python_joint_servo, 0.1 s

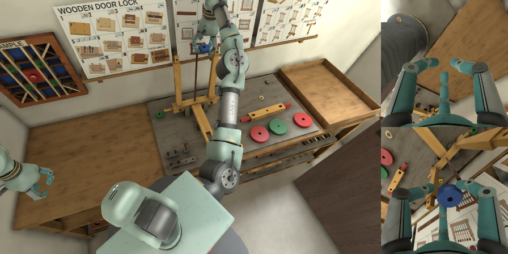R joints 129 51 -105 31 154 -153 53, 478 -606 1253, 7 -1 -100, 98 -18 7, 53, tips 0 -31 145, 33 15 146, -34 15 146. L joints 109 46 -98 105 141 -113 -38, 474 232 1074, 0 0 -100, 71 71 0, 27, tips 0 22 146, 19 -11 146, -19 -11 146. Torso joints 382. Base. Camera -39 -3 1780, 40 -40 -83, -69 -72 2
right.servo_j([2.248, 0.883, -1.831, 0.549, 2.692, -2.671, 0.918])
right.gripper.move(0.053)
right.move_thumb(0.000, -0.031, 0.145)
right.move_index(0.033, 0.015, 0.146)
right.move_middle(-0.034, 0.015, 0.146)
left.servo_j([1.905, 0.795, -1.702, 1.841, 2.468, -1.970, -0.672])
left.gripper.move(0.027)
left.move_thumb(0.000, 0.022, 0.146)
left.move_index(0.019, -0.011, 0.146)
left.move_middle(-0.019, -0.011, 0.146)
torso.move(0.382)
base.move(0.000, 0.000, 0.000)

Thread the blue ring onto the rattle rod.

right.servo_j([2.252, 0.891, -1.837, 0.576, 2.699, -2.667, 0.935])
right.gripper.move(0.038)
right.move_thumb(0.000, -0.030, 0.145)
right.move_index(0.022, 0.013, 0.143)
right.move_middle(-0.022, 0.013, 0.144)
left.servo_j([1.905, 0.795, -1.702, 1.842, 2.468, -1.970, -0.671])
left.move_index(0.018, -0.010, 0.146)
left.move_middle(-0.018, -0.010, 0.146)
